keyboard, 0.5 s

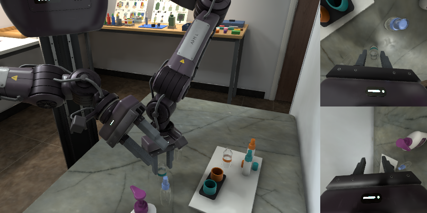R -16 333 413, 73 55 -39, -55 82 13, 48. L -1 519 572, 0 100 0, -87 0 -50, 40. Base. Camera 573, -1 47 88, 100 1 0

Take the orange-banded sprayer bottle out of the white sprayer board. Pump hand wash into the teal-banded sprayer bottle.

R> a4 f1 w50 k32 q33 j1 L> d36 r41 w9 q9 z3
